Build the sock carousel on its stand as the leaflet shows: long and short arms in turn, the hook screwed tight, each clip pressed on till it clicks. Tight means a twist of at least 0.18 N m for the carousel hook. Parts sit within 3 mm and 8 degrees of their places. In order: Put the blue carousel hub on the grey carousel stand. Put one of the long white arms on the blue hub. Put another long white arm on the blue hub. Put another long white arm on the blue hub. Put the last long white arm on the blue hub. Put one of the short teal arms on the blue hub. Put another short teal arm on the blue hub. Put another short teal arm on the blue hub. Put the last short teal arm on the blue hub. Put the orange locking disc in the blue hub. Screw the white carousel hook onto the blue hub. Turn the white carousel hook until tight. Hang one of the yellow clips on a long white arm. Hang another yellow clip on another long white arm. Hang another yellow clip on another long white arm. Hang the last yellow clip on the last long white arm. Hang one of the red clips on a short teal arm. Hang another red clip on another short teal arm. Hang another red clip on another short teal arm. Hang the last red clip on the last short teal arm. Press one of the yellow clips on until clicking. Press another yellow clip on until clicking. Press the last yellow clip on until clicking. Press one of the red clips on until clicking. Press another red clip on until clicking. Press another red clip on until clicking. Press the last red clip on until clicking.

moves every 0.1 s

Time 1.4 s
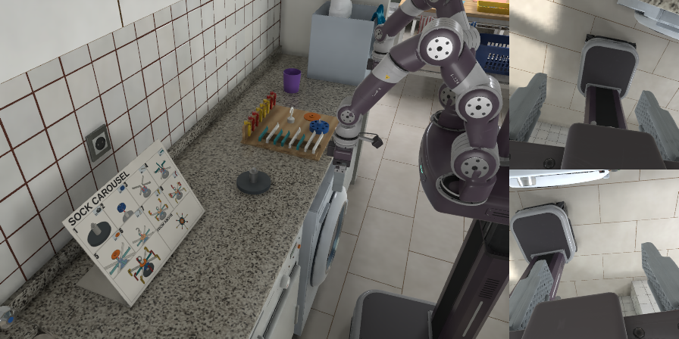C537 R622683634500600500529500596094e648579590 L565692496500600500528500596094e606580480

R501499499 L501499499
R501496499 L501497499
R501489499e500491499 L501490499e500491500
R501481499e500482500 L501481498e500482500
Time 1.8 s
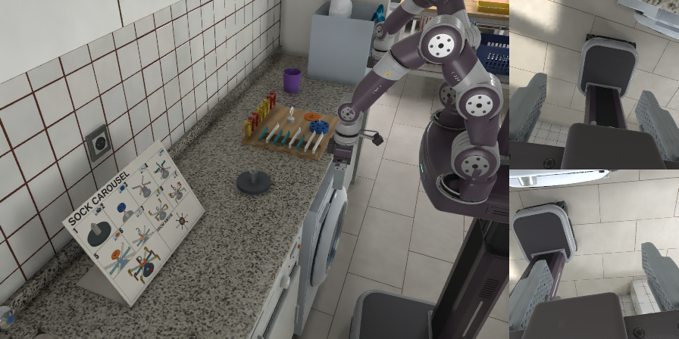C537 R622680635500600500529500596094e648577590 L565688496500600500528500596094e606579480

R501476498e500478500 L501476498e501478499
R501475498e501478498 L501475499e502478499
R501477499e501479499 L501477499e501479500
R501482499e499481502 L501482499e498481501
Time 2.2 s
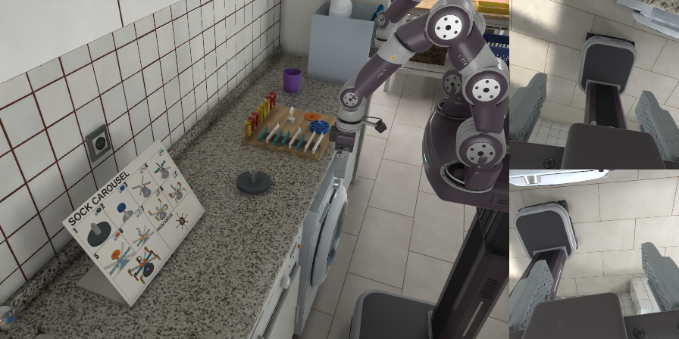C537 R622670634500600500529500596094e648568589 L566678496500600500528500596094e607569480

R501489499e498485503 L500490499e495486502
hold
L501499499
hold
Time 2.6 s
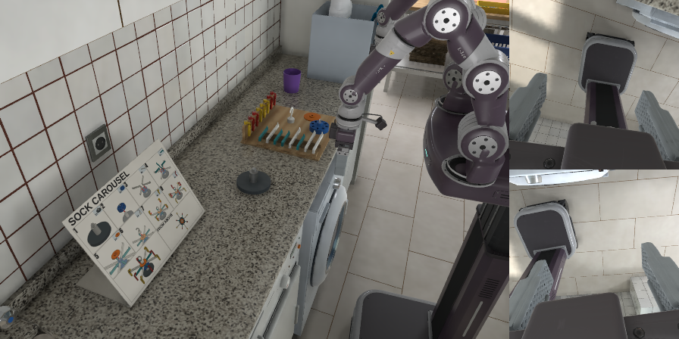C537 R622668634501600500529500596094e647564590 L565677496501600500528500596094e605566480

hold
R501498499
B500500502
B500500509
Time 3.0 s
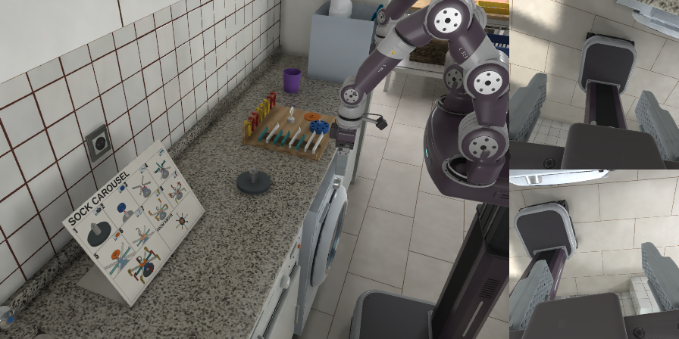C537 R622668634500600500529500596094e647564590 L566677496500600500527500596094e606565480

B500499519
B499499529
B499499539
B499499547
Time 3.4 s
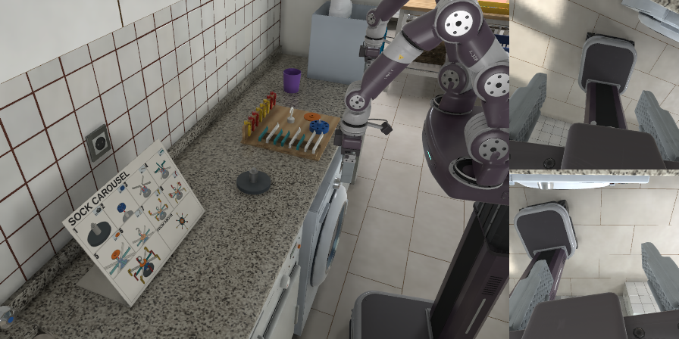C537 R609668629500600500519500598094e641564588 L568677486500600500517500598094e609565475

B499498555
B499498562
B499498568
B499498572
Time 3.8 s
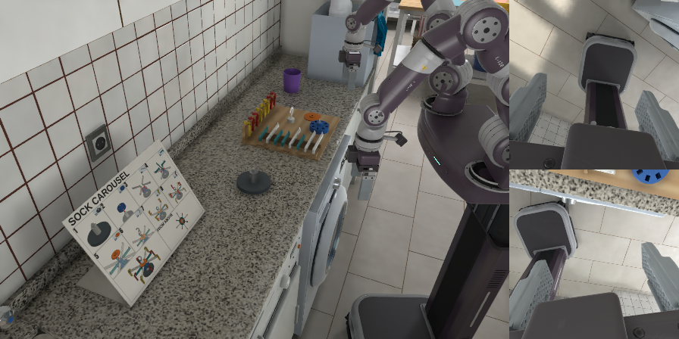C537 R587668616501600500499500600094e627564582 L574677467501600500498500600094e616565465

B498498575
B498498578
B499497579
B499497578
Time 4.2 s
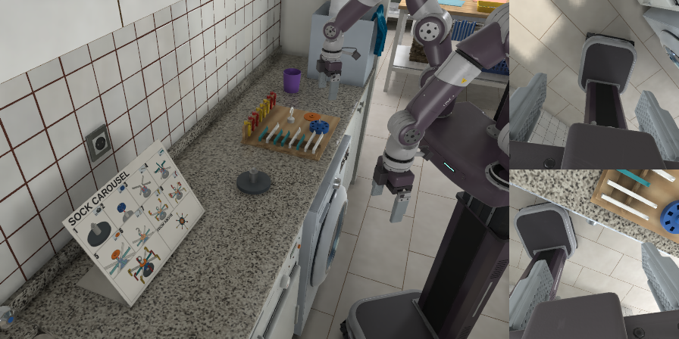C537 R565668594500600500475500597094e611564571 L588677447500600500474500597094e629565455

B499498576
B499498573
B498498569
B498498563
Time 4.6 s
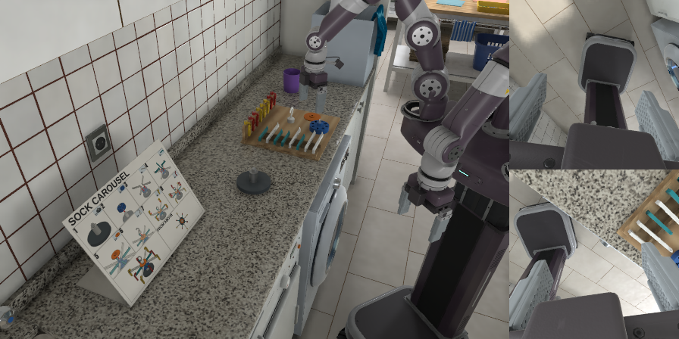C537 R548668570501600500455500589094e599564557 L603677431501600500453500589094e642565448

B499498556
B499499549
B499499540
B500499531
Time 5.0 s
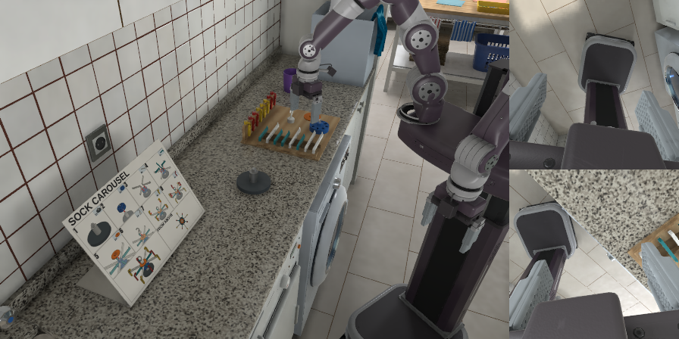C537 R541668553500600501443500582094e593564547 L615677424500600500442500581094e652565445

B500499521
B500500511
hold
hold
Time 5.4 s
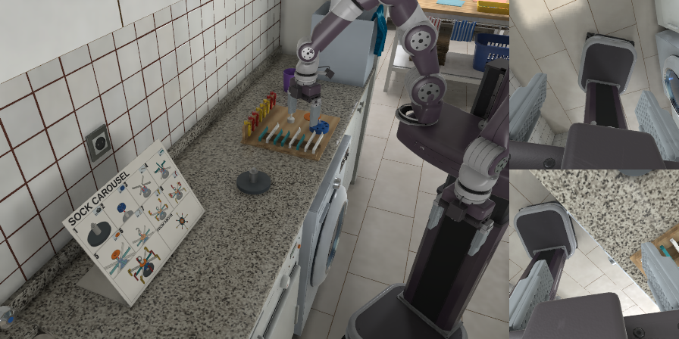C537 R540668550500600500440500580094e591564544 L618677422500600500439500579094e655565445

hold
hold
hold
R504499508500503500460
R508499519500507500460
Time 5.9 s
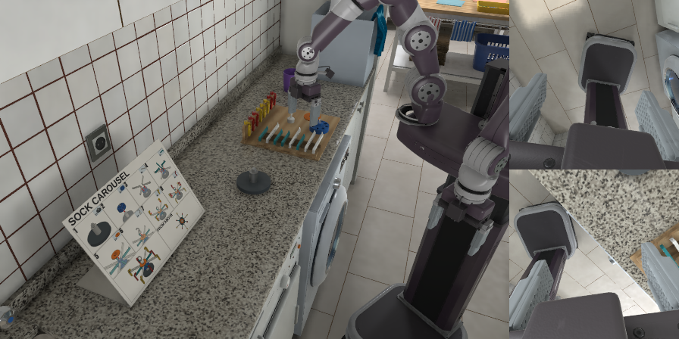C537 R541668551500600500442500581092e591564544 L618677422501600500439500579094e655565445

R513499535500512500460
R517499549500516500479
R519499557500519500500
R520499561501521500500
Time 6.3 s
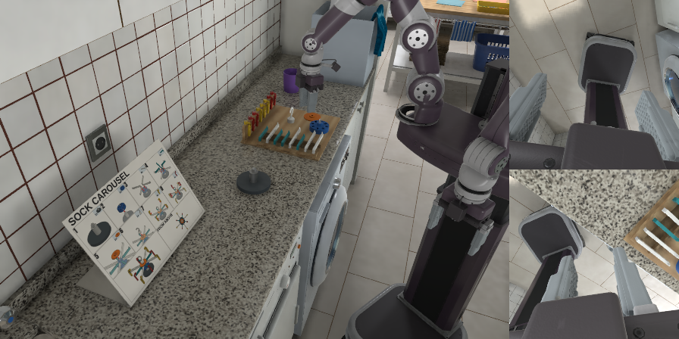C537 R547668571500600499462501592040e594563553 L618677422500600500439500579094e655565445

R521500562501522500500
R521501562501522500500
R521503562501522500500
R520505562501521499500
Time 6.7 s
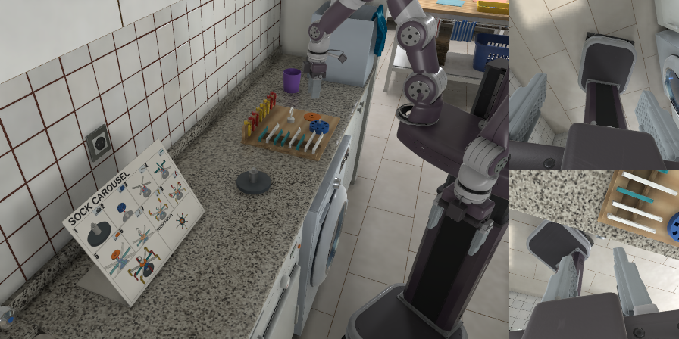C537 R556669598499600499494501600040e597566566 L618677422500600500439500579094e655565445

R520509562502521499500
R521513561502521500500
R520517560501521500500
R519522558501520500500
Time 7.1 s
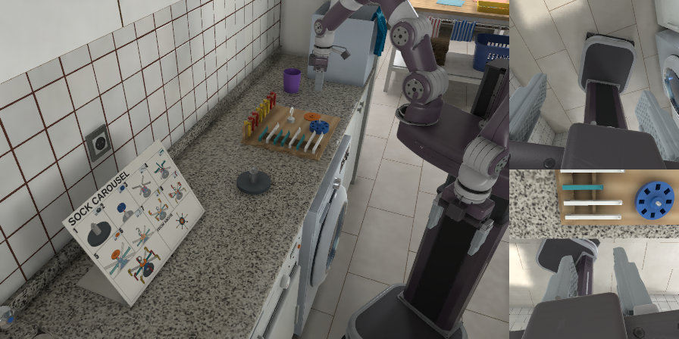C537 R564675625500600498526502597040e597574582 L618677422500600500439500579094e655565445

R518529555502519500500
R517535551502518500500
R515543544501516500500
R513549537501513500500
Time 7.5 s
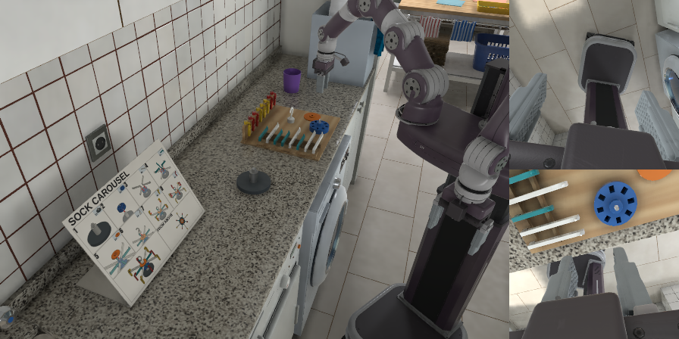C537 R572690647500600498551502586040e598591599 L618677422500600500439500579094e655565445

R510553527502510500500
R506554517502507500500
R503547509
R502538503502501500500
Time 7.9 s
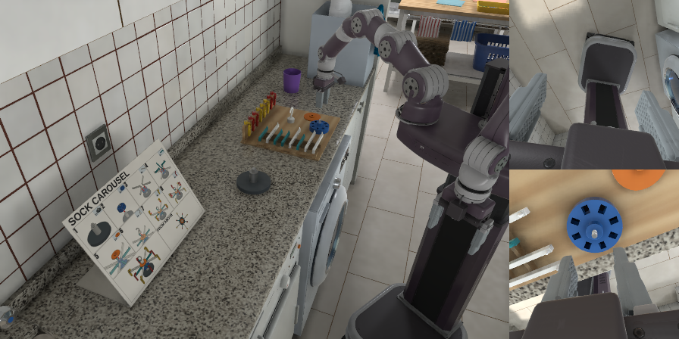C537 R575713656500600499560501580040e597611609 L618677422500600500439500579094e655565445

R501526500
R500515500
R500506499
hold
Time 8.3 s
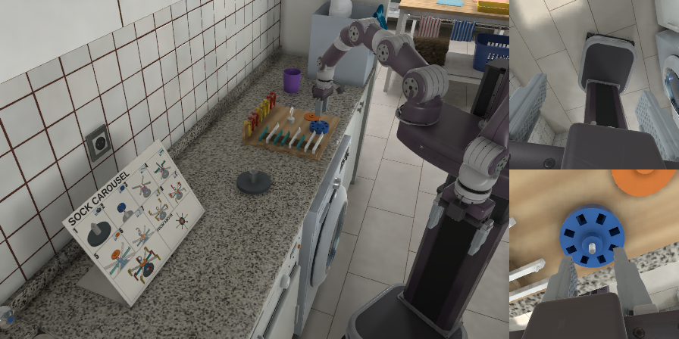C537 R575721656500600500560500580040e596617610 L618677422500600500439500579094e655565445

hold
hold
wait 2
R501498499
hold
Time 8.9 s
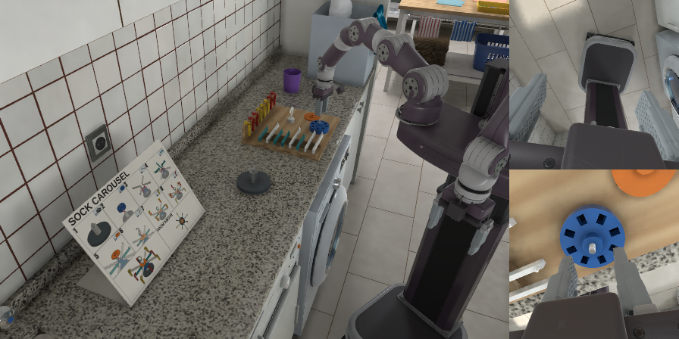C537 R575721656500600500560500580040e596617610 L618677422500600500439500579094e655565445

hold
hold
R501511497
R500522496500500499500
R500525497
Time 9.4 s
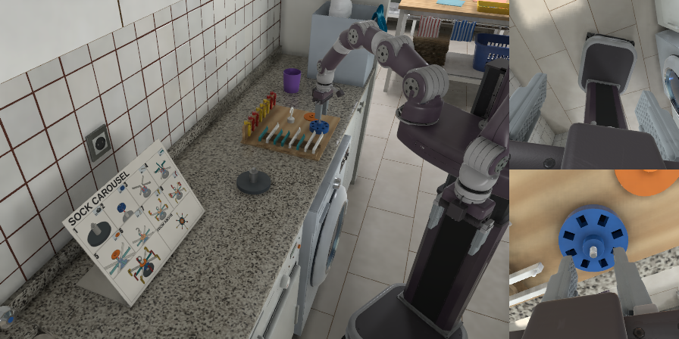C537 R575726656501600500560500580040e596621610 L618677422500600500439500579094e655565445

R500523498
R501518499
R501511499
R501505499
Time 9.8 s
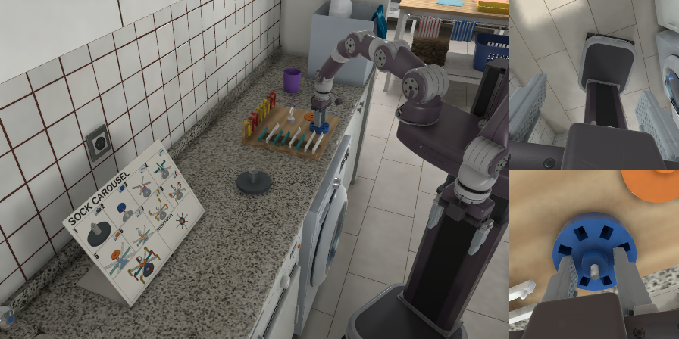C537 R575734656501600500560500580040e595628611 L618677422500600500439500579094e655565445

hold
hold
R501499499500500500460
hold
